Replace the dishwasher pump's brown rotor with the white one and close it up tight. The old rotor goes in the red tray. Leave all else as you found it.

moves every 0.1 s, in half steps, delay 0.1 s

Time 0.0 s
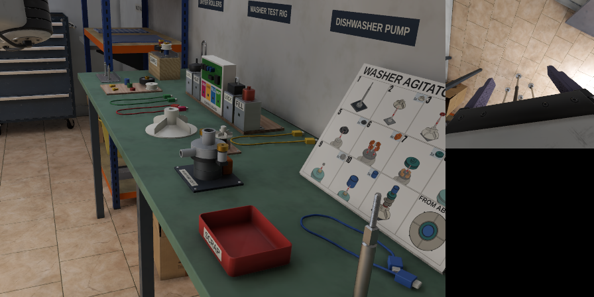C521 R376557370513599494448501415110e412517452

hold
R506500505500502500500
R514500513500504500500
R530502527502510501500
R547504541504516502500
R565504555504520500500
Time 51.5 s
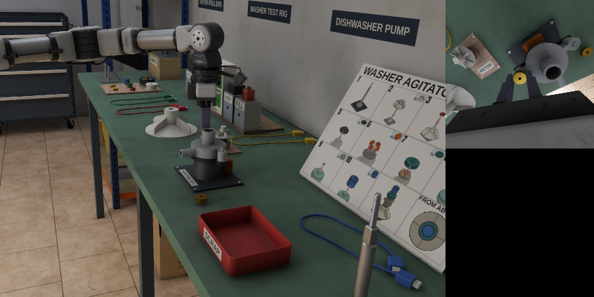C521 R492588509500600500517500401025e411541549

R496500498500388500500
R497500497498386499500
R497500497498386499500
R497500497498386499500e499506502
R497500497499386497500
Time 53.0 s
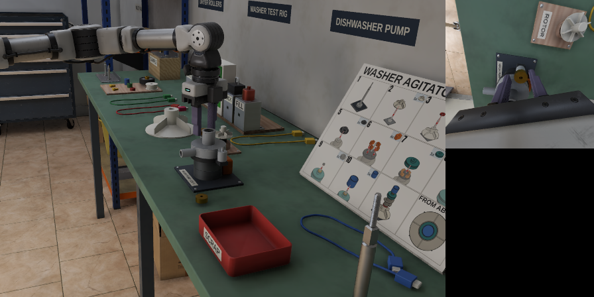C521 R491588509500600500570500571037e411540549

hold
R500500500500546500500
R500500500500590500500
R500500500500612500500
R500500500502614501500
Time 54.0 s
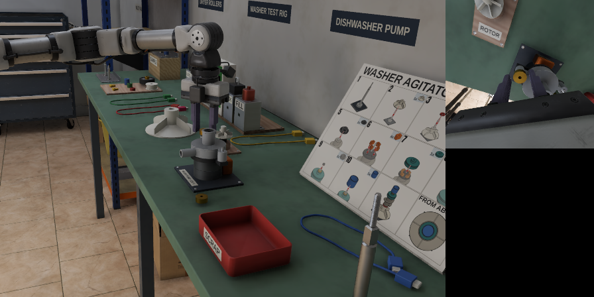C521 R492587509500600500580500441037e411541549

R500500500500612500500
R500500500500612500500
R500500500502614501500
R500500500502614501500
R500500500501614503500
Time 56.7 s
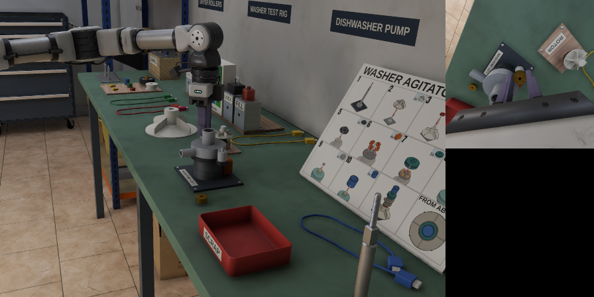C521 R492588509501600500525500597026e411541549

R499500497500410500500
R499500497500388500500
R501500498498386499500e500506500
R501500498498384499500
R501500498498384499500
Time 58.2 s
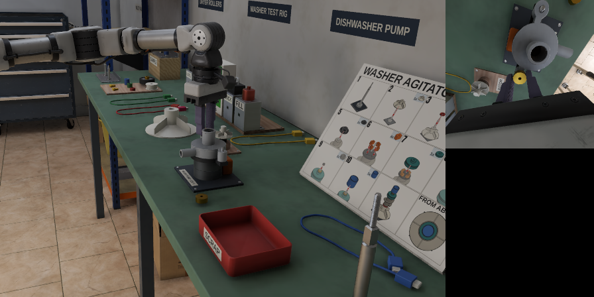C521 R492587509499600500448500415026e411541548

R496500498501386498500
R496500498501386498500e496504505
R496500498500386500500
R496500498500388500500
R496500498500388500500
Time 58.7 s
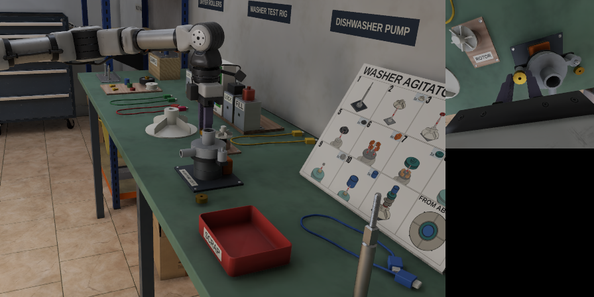C521 R492587509500600500546500411026e411541549

R497500497498386499500
R497500497498386499500
R497500497498386499500
R497500497499386497500
R497500497499386497500e498506504
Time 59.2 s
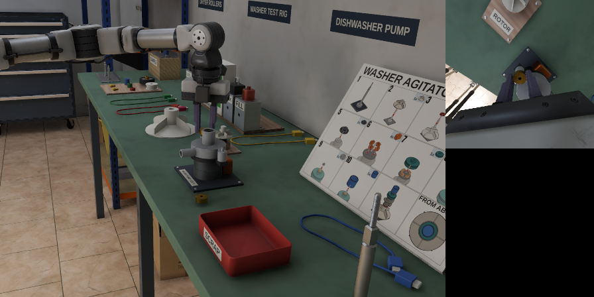C521 R492587509499600501600501492026e411540548

R497500497499386497500
R499500497499394497512
R499500497499426497500
R499500497499462497500
R499500497501486498500
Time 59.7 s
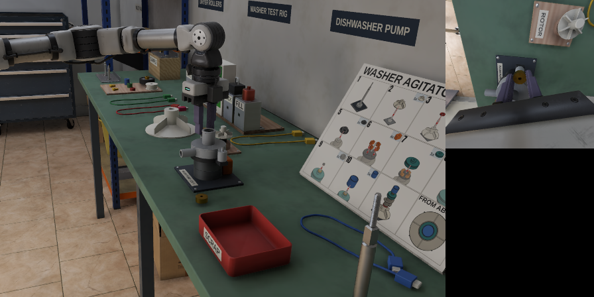C521 R492587509499600500573501569026e411540548

hold
hold
hold
hold
hold
R500500500500544500500
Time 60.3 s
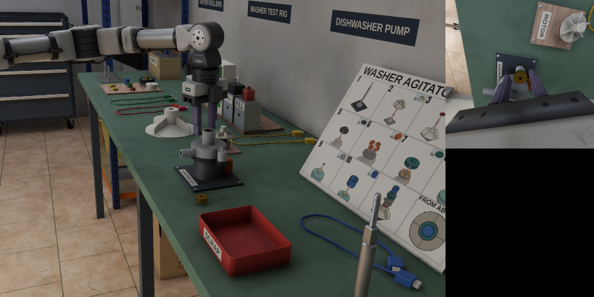C521 R492587509500600500570500571038e411540549

R500500500500590500500
R500500500500612500500
R500500500500614500500
R500500500500614500500
R500500500502614501500
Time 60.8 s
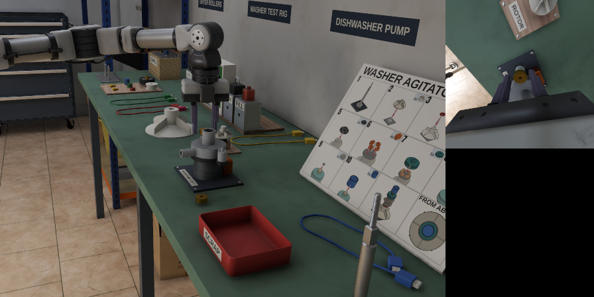C521 R492587509500600500600500508038e411540549

R500500500502614501500
R501500498502614501500e503508497
R500500500500614500500
R500500500500614500500
R500500500500612500500
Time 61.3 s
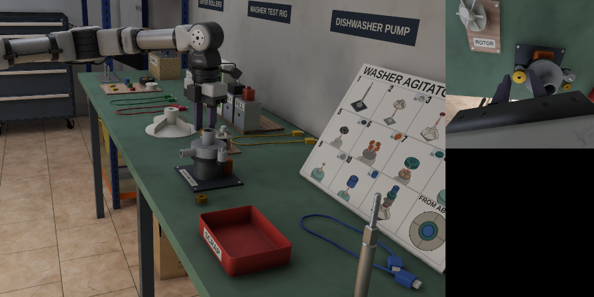C521 R492587509500600500559500419038e411541549

R500500500502614501500
R500500500502614501500
R500500500502614501500
R500500500499614502500
R500500500499614502500
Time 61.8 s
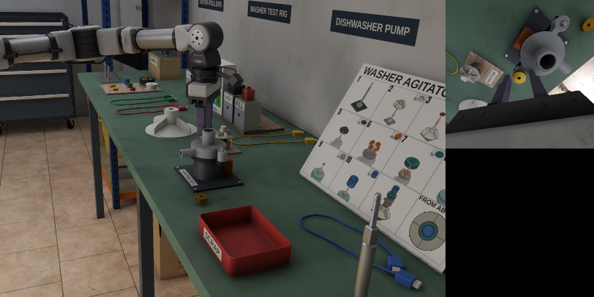C521 R492587509501600501462501407038e411541549

R500500500502612501500e500506500
R500500500502612501500
R500500500502614501500
R500500500500614500500
R500500500499614502500
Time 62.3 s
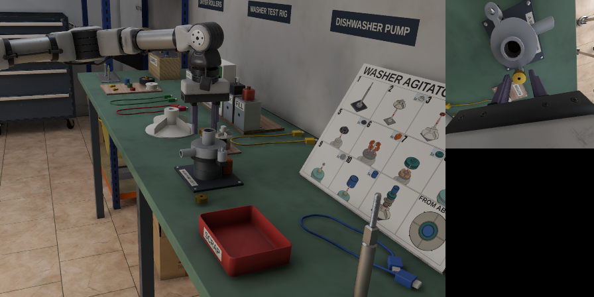C521 R492587509500600501401500483038e411541549

R500500500501614503500
R500500500502614501500
R500500500500614500500
R500500500500614500500e503508499
R500500500502614501500
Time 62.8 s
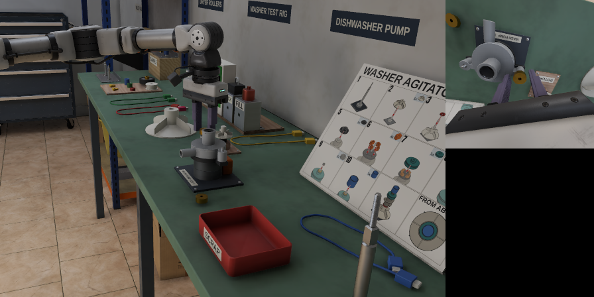C521 R492587509500600500434500575038e411541549

R500500500502614501500
R500498500500606500462
R500500500500574500500
R500500500500540500500
hold
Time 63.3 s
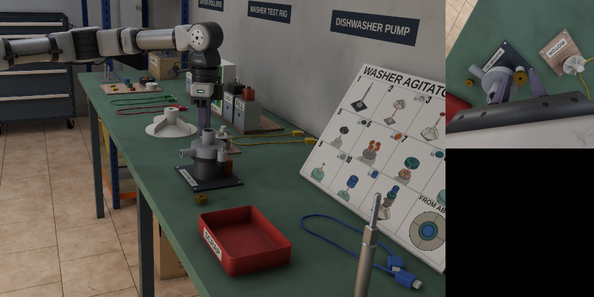C521 R491587509500600500519500598031e411542549

hold
hold
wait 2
R501500498500456500500
R501500498500410500500
R501500498498386499500
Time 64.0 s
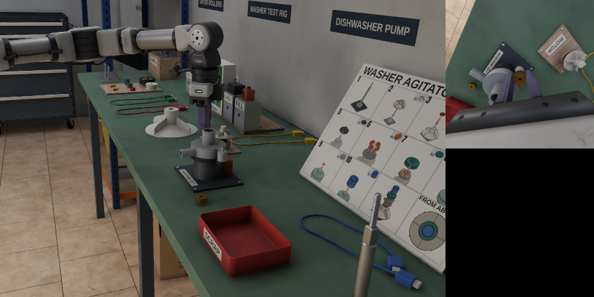C521 R492587509500600500515500599026e411541549

R501500498498384499500
R501500498498386499500
R501500498498386499500e500504500
R500500500499386497500
R500500500499386497500
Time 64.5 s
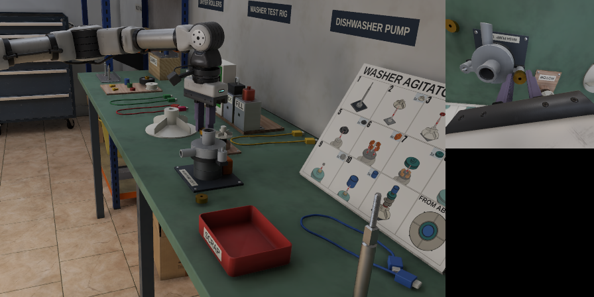C521 R492587509499600501424499565026e411541548

R500500500499386497500
R500500500499386497500
R498500499500386496500e498506505
R498500499500386496500
R497500501500386496500
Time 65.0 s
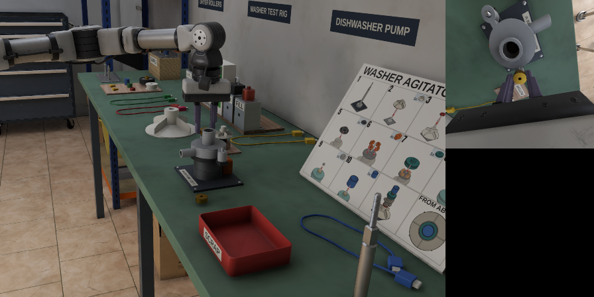C521 R492587509499600500405499469026e412541548

R497500501499386497500
R497500501501386498500
R496500500501386498500
R496500498501386498500
R496500498501388498500
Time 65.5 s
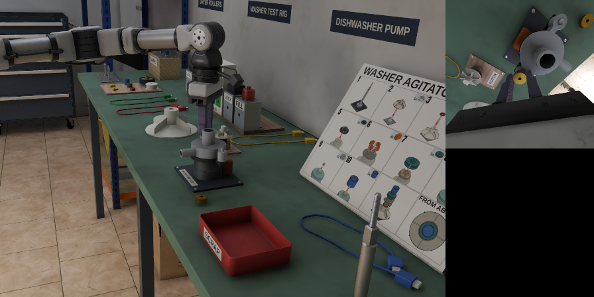C521 R492587509500600500476500403026e411541549

R496500498500388500500
R496500498500386500500
R496500498500386500500
R497500497500386500500e497506501
R497500497498386499500
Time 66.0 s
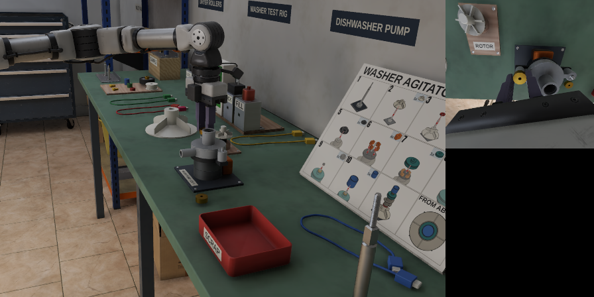C521 R492587509500600500570500429026e411540549

R497500497498386499500
R497500497498386499500
R497500497499386497500
R498500495499388497500
R500500496499394497511
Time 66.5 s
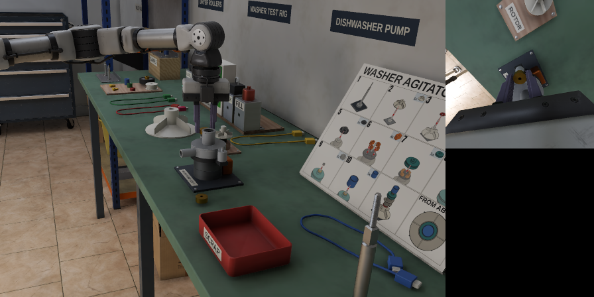C521 R492587509499600501597500523026e411540549

R500500496499426497500
R500500496499460497500
hold
hold
hold
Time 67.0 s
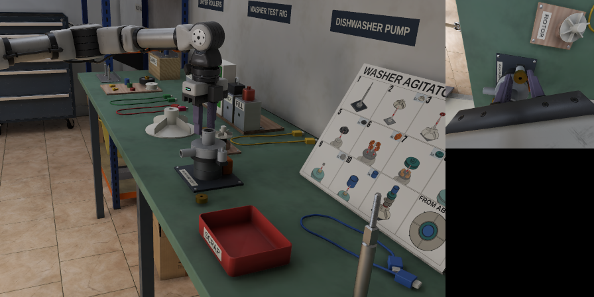C521 R492587509499600500570500571037e411540548

hold
hold
hold
R500500500500544500500
R499500502502590501500
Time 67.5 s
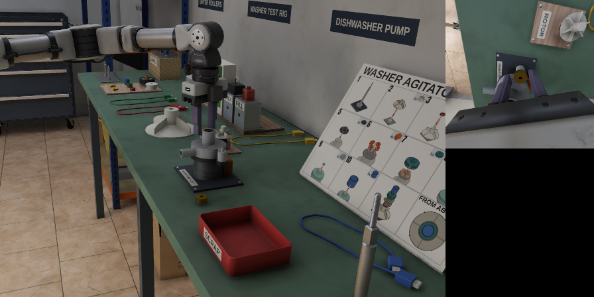C521 R492587509500600500570500571037e411540549

R500500500502612501500
R500500500502614501500e500506500
R500500500500614500500
R500500500499614502500
R500500500501614503500
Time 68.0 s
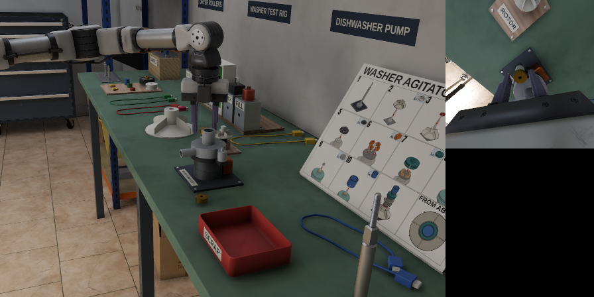C521 R492587509500600500599500488037e411541549

R500500500502614501500
R500500500500614500500
R500500500500612500500
R500500500500612500500
R500500500500614500500e499508502
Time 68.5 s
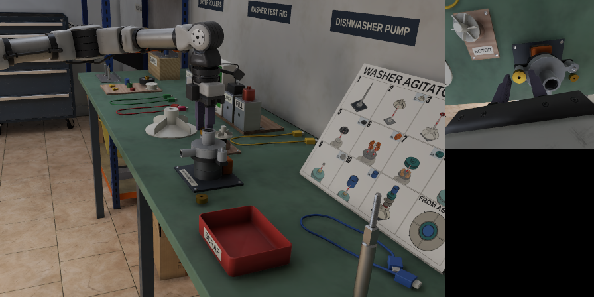C521 R492587509500600500542500409037e411540549

R500500500502614501500
R500502500502614501500
R500500500502614501500
R500500500499614502500
R500500500499614502500
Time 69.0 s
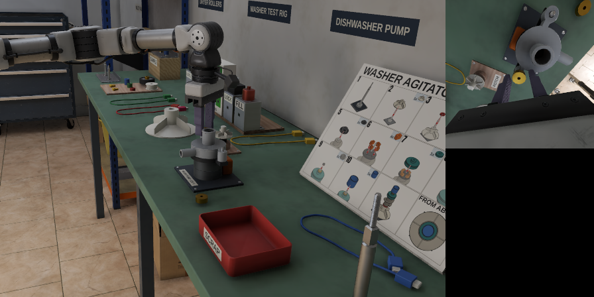C521 R492587509500600501445501417037e411541549

R500500500500614500500
R500500500502614501500
R500500500502614501500
R500500500502614501500e500506500
R500500500500614500500
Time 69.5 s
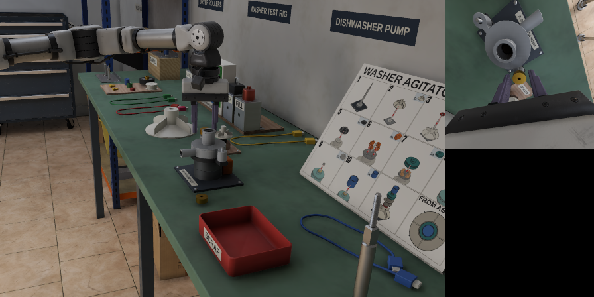C521 R492587509500600501400500504037e411540549

R500500500499612502500
R500498500502612501500
R500500500502614501500
R500500500502614501500
R500500500499614502500
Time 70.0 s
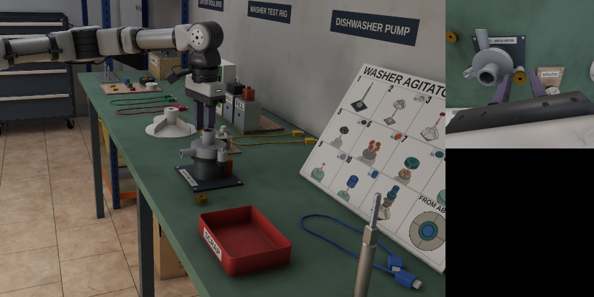C521 R492587509500600501450500587037e411541549

R500500500500608500463
R500500500500576500500
R500500500502538501500
R500500500502514501500
R499500497500504500500
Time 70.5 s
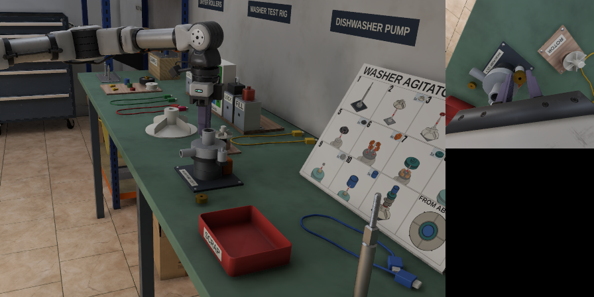C521 R492587509500600500524500597026e411541549

hold
hold
hold
hold
R501500498500454500500e501506498
R499500497500408500500
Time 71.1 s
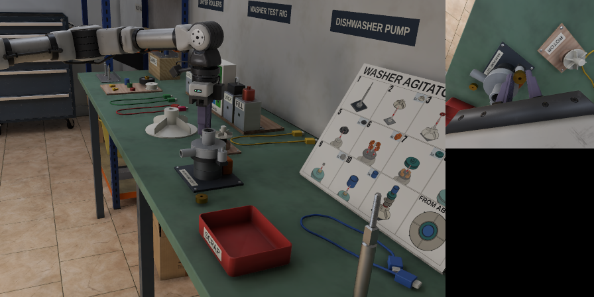C521 R492587509500600500523500597026e411541549

R501500498498386499500
R501500498498386499500
R501500498498386499500
R501500498499386497500
R500500500499386497500
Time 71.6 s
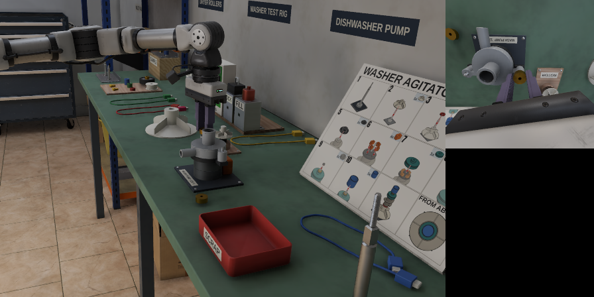C521 R492587509500600500431499573026e411541549

R500500500499386497500e498504504
R498500499499386497500
R498500499499386497500
R498500499499386497500
R498500499499386497500
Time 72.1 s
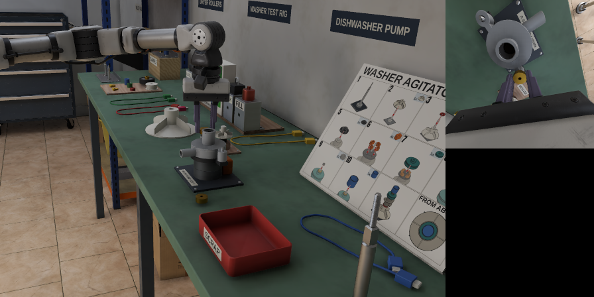C521 R492587509499600500402499480026e412541548

R498500499500386496500
R498500499500386496500
R497500501501386498500e496506505
R496500500501386498500
R496500498501386498500
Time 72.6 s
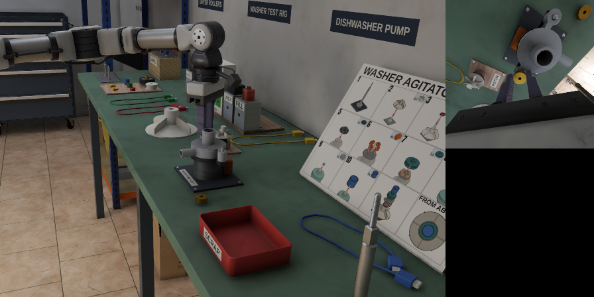C521 R492587509500600500466500406026e411541549

R496500498501386498500
R496500498500386500500
R496500498500388500500
R496500498500388500500
R497500497500386500500
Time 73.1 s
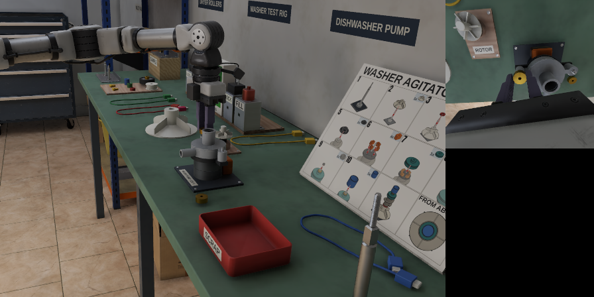C521 R492587509500600500562500422026e411540549

R497500497500386500500
R497500497498386499500e499506502
R497500497498386499500
R497500497498386499500
R497500497499386497500
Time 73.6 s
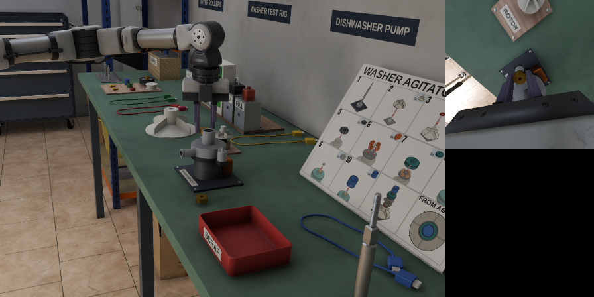C521 R492587509500600501599500512026e411540549

R499500497499394497511
R500500496499426497500
R500500496499462497500
R500500500501486498500
hold
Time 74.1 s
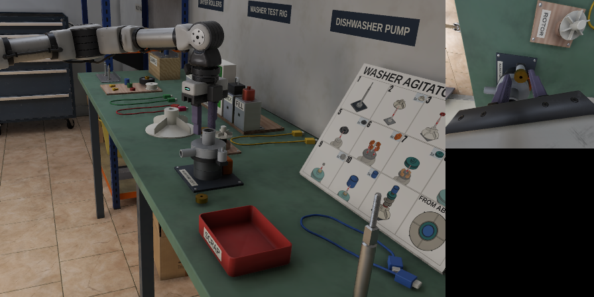C521 R492587509500600500571500571037e411540549

hold
hold
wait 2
R500500500500544500500
R500500500499590502500
R500500500499612502500
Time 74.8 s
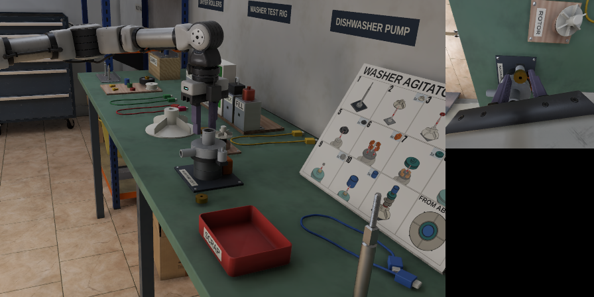C521 R492587509500600500583499555037e411540549

R500500500502614501500
R500500500502614501500
R500500500500614500500e503508499
R500500500500614500500
R500500500500614500500
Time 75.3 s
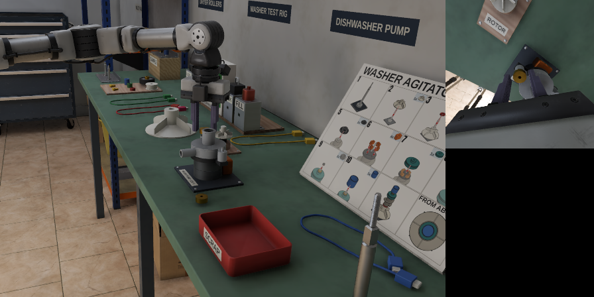C521 R492587509500600500591500458037e411540549

R500500500500614500500
R500500500502614501500
R500502500502612501500
R500500500500612500500
R500500500499614502500
